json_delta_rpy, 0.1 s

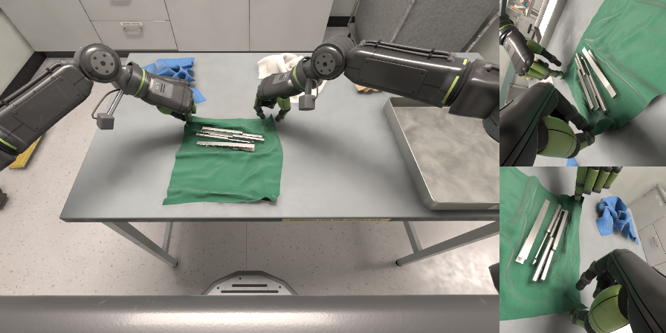R 542 -55 856, 7 -1 -100, 36 93 2, 13, tips 12 27 124, 19 67 126, 6 44 70, -10 42 64, -22 40 57. L 527 162 865, 35 -7 -93, 12 99 -3, 0, tips 15 -39 125, 17 -52 126, 6 -45 63, -10 -43 56, -22 -42 51. Base. Head 0 58. Camera 92 1 1327, 53 0 -85, 0 -100 0

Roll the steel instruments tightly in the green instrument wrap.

{"right": {"position": {"x": -0.3, "y": 0.8, "z": -0.5}, "rotation": {"roll": 0.4, "pitch": 0.4, "yaw": -3.4}, "grip": 0.17, "index": {"index_x": -1.2, "index_y": 0.0, "index_z": 0.1}}, "left": {"position": {"x": 0.4, "y": -1.4, "z": 0.1}}}
